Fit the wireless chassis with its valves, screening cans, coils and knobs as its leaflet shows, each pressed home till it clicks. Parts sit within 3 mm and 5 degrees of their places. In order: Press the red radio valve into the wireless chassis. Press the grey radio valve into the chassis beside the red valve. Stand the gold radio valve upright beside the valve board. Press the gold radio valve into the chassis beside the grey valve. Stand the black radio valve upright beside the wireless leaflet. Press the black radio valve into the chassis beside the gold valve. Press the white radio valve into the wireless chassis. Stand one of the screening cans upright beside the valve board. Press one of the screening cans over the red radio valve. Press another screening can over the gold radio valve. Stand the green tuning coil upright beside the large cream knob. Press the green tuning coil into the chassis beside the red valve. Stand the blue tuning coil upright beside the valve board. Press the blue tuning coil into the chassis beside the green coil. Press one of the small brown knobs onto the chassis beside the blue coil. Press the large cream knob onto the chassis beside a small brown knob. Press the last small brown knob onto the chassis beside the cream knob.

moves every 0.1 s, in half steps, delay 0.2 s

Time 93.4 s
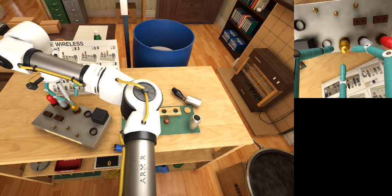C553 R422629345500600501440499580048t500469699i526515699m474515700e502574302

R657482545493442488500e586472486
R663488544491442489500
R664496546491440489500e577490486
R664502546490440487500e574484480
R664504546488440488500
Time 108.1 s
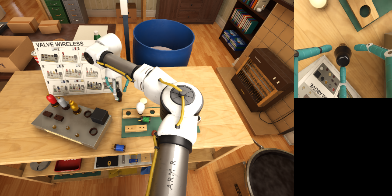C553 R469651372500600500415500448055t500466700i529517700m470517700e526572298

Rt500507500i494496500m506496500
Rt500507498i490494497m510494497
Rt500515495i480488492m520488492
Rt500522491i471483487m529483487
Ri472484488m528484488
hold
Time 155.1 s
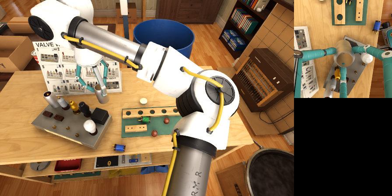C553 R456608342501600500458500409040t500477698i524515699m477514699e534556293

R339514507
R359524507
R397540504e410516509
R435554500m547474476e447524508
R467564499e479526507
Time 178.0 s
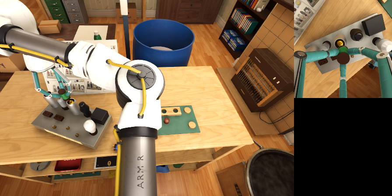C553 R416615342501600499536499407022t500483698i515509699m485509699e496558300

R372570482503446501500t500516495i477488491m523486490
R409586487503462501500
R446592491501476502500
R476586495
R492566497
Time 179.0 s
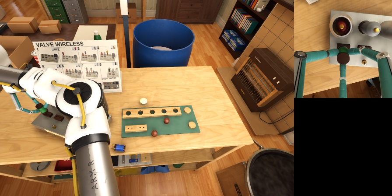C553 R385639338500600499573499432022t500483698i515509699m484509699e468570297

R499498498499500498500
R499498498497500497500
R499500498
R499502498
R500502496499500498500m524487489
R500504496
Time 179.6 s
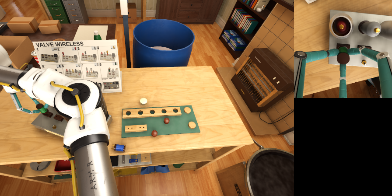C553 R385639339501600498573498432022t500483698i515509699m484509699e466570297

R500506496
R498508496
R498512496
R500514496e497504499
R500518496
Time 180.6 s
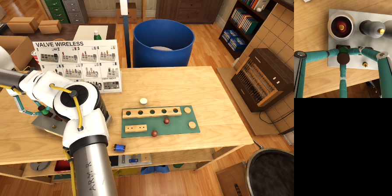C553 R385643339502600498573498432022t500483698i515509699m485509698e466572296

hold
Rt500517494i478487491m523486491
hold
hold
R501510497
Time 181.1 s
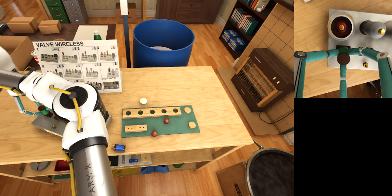C553 R385643339502600498573498432021t500484698i515509698m484510698e465572296

R500502496
R500494496
R500488496
hold
hold
hold
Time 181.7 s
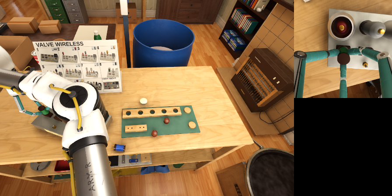C553 R385643339502600498573497432022t500484698i515509698m484510699e465572296

R500496496t500512496i483490493m518489493
R500500496t500504499i494497498m506496498
R500502496t500499500i501500500m499500500
Rt500499500i501501500m499501500
Rt500499500i501501500m499501500
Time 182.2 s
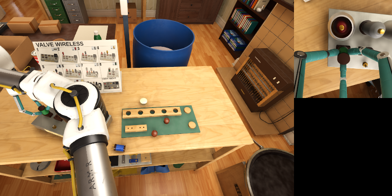C553 R385643339502600498573497432023t500483698i516510699m484510699e466572296

R501496497t500498500i502501500m498501500
R503472497t500494500i505503500m495503500
R508442494501502502500t500489500i508504500m492504500
R530414485501510506500t500491501e549458513
R560400472499518513500t500494501e607456525
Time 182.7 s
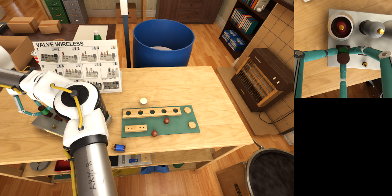C553 R385642339502600498573497432034t500478698i520512699m479513699e466572296

R602406458496530521500e674460533
R633420446495538528500i501501501
R657440435492546532500
R666456429489548535500
R670472425485550535500e753528465
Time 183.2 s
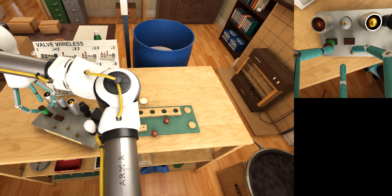C553 R400625333490599498561505421047t500470699i526515699m474515699e488564301

R672486424483548536500e750532438
R672498424480548535500
R672508424479548536500
R670520425474546535500
R668528426474544535500
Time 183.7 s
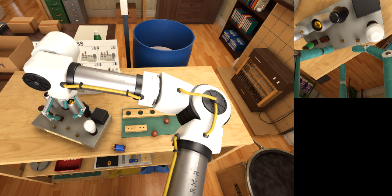C553 R431621319465594498531509405047t500470699i526516700m474515699e537568294

R665542428471542534500
R659554430471540533500
R650574434472536530500
R636590441473532527500e602518313
R604608454478524520500
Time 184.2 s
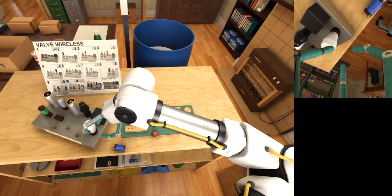C553 R462627305443582496501496400047t500470699i526516700m474515699e577577262

R570616469485516515500
R536608482
R516590493496504502500
R507556495
hold
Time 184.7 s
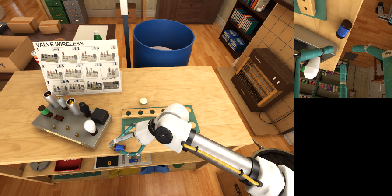C553 R478647298432573495489483402047t500470699i526516700m474515699e590579237

hold
hold
hold
Rt500490501i493495500m506496501
hold
Rt500492500i492495499m507496500
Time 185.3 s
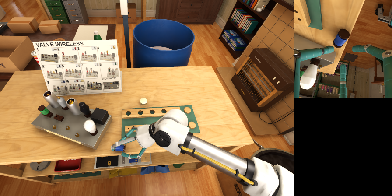C553 R479653298432574495488483402047t500470699i526516700m474515699e590579237

Ri496498500m505498500
hold
hold
hold
hold
hold
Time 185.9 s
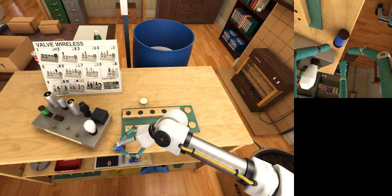C553 R479653298433574495488483402040t500460699i517510700m483510700e590579237

R497520499
R497542499
R497560499
R498560501
R499544498
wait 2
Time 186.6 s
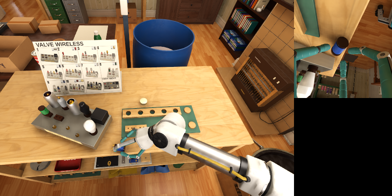C553 R479660298432574495489483402040t500460699i517510700m483510700e589579240

hold
hold
Rt500503500i497498500m503498500
R499496498501500502500t500505500i495497500m505497500
Rt500505500i495497500m505497500
Rt500505500i495497500m505497500
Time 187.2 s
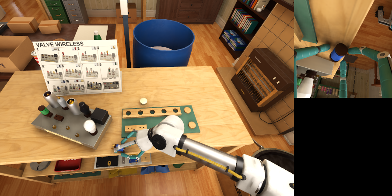C553 R479664298433574495488483402039t500460699i517510700m484510700e589579241

Rt500505500i495497500m505497500
Rt500505500i495497500m505497500
R498498496t500505500i495497500m505497500
Rt500501500i498499499m502498499
Rt500508498i490493495m510493495
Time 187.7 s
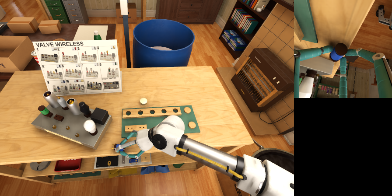C553 R479663298432573495489483402023t500468700i510506700m491506700e589579240

Rt500516495i481488490m518488490
Rt500522493i477486488m522486488
Rt500521494i480486490m519486490
Ri481485490
Rt500519495m518484490
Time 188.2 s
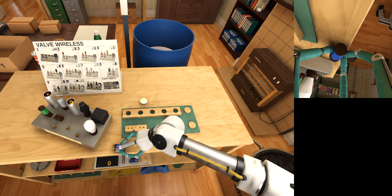C553 R479663298432573495489483402016t500470699i505505698m496505698e589579240

Ri482484490
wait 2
R499478503497504497500
R500458509489508496500
R501442522476520495500i483483490m517483490
R500440535461534495500
R502448549446546495500
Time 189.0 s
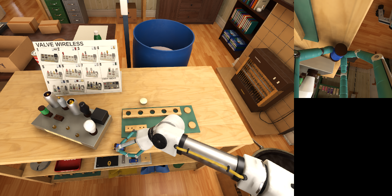C553 R479661299432574495487481403016t500470698i505505698m496505698e589579240

R502454560436554493500
R502462565431558491500
R503466566428560490500i484483491m516483491
R503472566427562488500
R503476566428562486500
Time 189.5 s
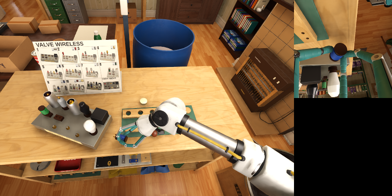C553 R480652308433573489460452422016t500469698i505504698m496504698e586579247

R504480568428562486500
R503482566429560483500
R504484568429560483500m515484491
R505486566428560481500
R505490566428560479500e450500566
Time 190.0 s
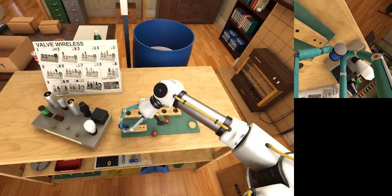C553 R481648321433572481433430475015t500468698i505503698m496503698e580579259

R505492566429560477500i485483491m514483491
R503492566429560477500
R503496566430560474500
R503498566430558474500
R503502566430556474500t500522495i486484492m514484492
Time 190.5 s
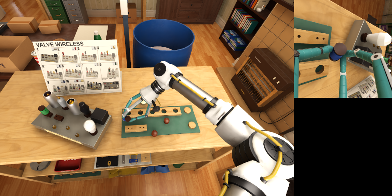C553 R482646334433570473426443537015t500468699i505502698m496503698e570580271

R503506562434554474500e417500569
R503510556440548474500
R503516542453538477500
R502518530466528482500i487483492m513483492
R501516517480518489500
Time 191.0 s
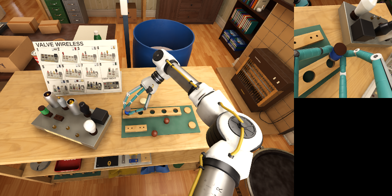C553 R483647347434567466442483580016t500468699i505502698m496503698e556580284

R501510506
hold
hold
R498496496500500500500i488483492m512483492
hold
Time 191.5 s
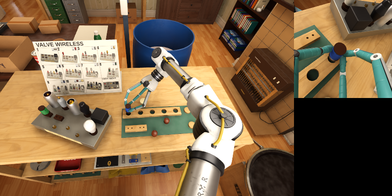C553 R483650351434566464453500588016t500468699i505502699m496502698e549580288

hold
R497506497
R495514498499500498500
R495522498t500523494i489483492m511483492
R497522497
R498522496500500500500
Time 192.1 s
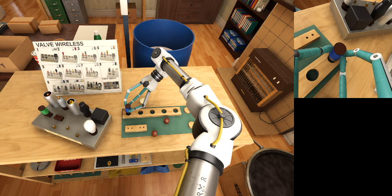C553 R483651352434566464453501588016t500467699i505502699m496502698e549581289

R498518495
R498512496
R498506496
hold
hold
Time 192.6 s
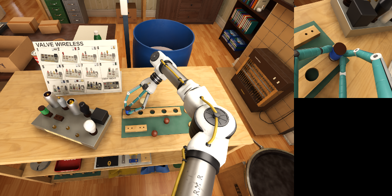C553 R483656352434566464453501588016t500467699i505502698m496502698e547583290

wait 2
Rt500512498i494492497m505491497
R498500496t500500501i499500500m500500501
Rt500499500i501500500m499500500
Rt500499500i501500500m499501500
Rt500499499i502500499m498501499
Rt500498500i502501500m497501500
Rt500491500i513507500m487507500
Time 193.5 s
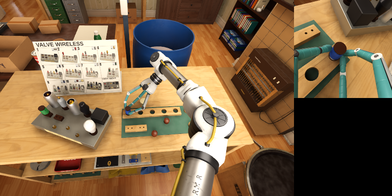C553 R483656352434566464453501588020t500465699i507503699m495503699e547583290

R499496494501500497500t500486500i521513500m479512501
R499490492508500488500t500490500i521513500m479513501
R497482488515500474500t500497500
R493478484524498461500t500503500m494504500
R491478480530498450500t500504500e536460478
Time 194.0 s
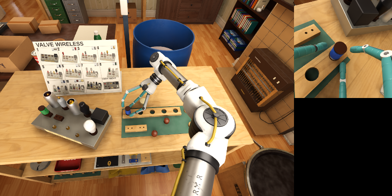C553 R483657352435567464453501588058t500452699i526514699m475514699e548583289

R489480479536496443500t500505500e529460481
R488482477538494437500t500504500e518460486
R488484477540492437500t500504500
R489484479539492439500t500504500
R487488481535490445500t500505500
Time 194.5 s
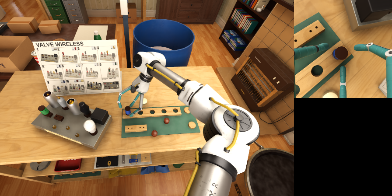C553 R483655350462590478451501587063t500457699i531518699m469518699e555575285

R491490484530492454500t500505500
R493492488519494470500
hold
R498496496504498494500
hold
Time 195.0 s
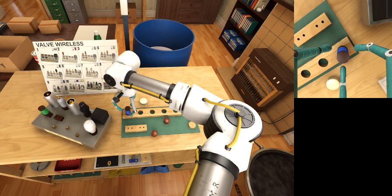C553 R484654348497600498446500584059t500464699i531518699m469518699e553571286

hold
hold
R498496495t500502500i498499500m502499500
R498496495501500497500t500508500i493497500m507496500
Rt500511500i490495500m510494500
Rt500511500i490495500m510494500
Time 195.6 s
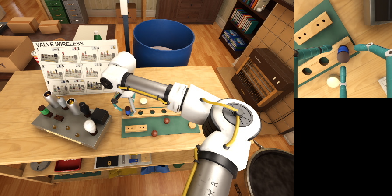C553 R484654348499600500446500584057t500465699i531517699m470517699e552571286

Rt500511500i491494500m510494500
Rt500511500i491495500m510494500
Rt500511500i491495500m510494500
Rt500501500i499500500m501499500
Rt500507497i491494496m510494495
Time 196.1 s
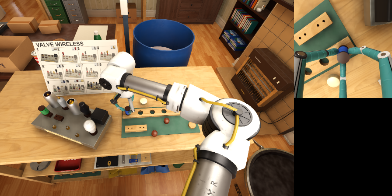C553 R484654348500600500446500584025t500482700i517510699m484509700e552571286

R498496496t500514494i482489492m519489491
R498476496t500519493i476486490m525486489
R497452497t500518493m523487490
R489418496500498500500t500517494m523486490
R475392493500494500500e486468504
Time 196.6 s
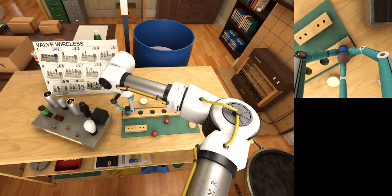C553 R484652347501600500446500584022t500484699i516510699m485509699e552571286

R449374488500486500500t500516494e467456514
R422368482500480500500e452446519
R394378477500472500500
R375392474499466498500
R361410472499462498500
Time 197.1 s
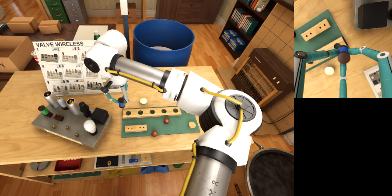C553 R476632346500600500440500580022t500484698i516510699m485509699e549565288

R348426468500460500500
R343444466500458500500e385462531
R339458466500456500500e373468529
R336472465500456500500e368470523
R334486466500456500500
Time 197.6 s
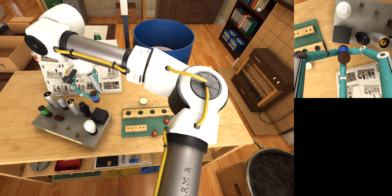C553 R448616341501600500421501562022t500484698i516510699m485509699e529555294

R334504466501456502500
R339522466501456502500
R351546469501460502500e378520506
R372568471501464502500
R408588479501474502500
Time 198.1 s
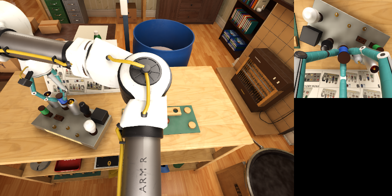C553 R416616336501600500407501536022t500484698i516510699m485509699e502552298

R441598484501484502500
R472594491
R489578496t500515495i476486489m523487490
R496550495
hold
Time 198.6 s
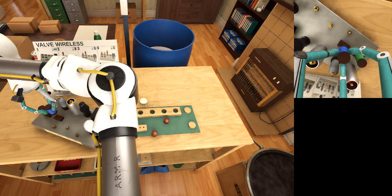C553 R401633333501600500402501522022t500484698i516510699m485509699e487559300

hold
hold
R501498497
hold
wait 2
R501500497501500502500
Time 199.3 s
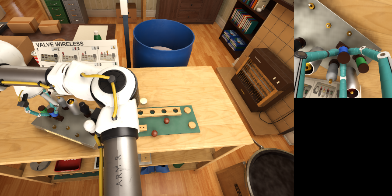C553 R401638333500600500402500522022t500484698i516510699m485509699e487563301

R502502499502500504500
R503504501
R502504499
R499504498
R498504496e500502500
R499506498
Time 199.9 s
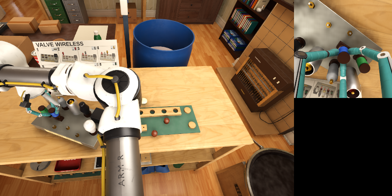C553 R401639333499600501402499522022t500484698i516510699m485509699e489563301

R499508498
R501512497
R501516497
R500518496
R498520496
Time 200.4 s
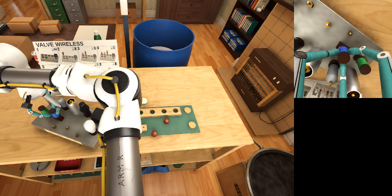C553 R401641333498600501402498522022t500484698i516510699m485509699e489564301

R498520496
R501524497
R501524497
hold
Rt500517495i478487492m523487491
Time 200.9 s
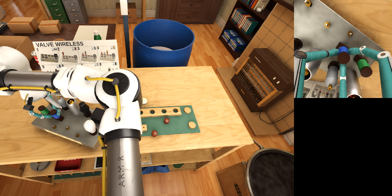C553 R401643333498600501402498522022t500484698i516509698m486508698e489565301

hold
hold
R501512497
R501502497
R501494497
R500490496e504492498
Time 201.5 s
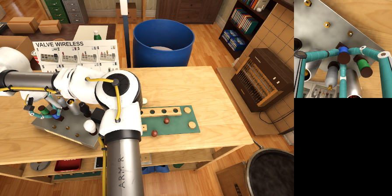C553 R401643333498600501402498522022t500484698i516509698m486509698e489565301

R500488496e499490498
R500490496
hold
hold
hold
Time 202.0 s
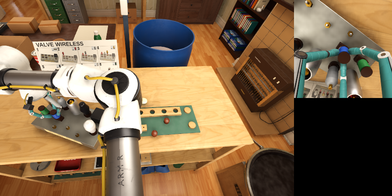C553 R401643333499600500402499522022t500484698i517510699m486509699e489564301

R499498498t500512496i482489493m517489493
R499502498t500504499i494496498m506496498
Rt500499500i501500500m499500500
Rt500499500i501501500m499501500
Rt500499500i501501500m498501500
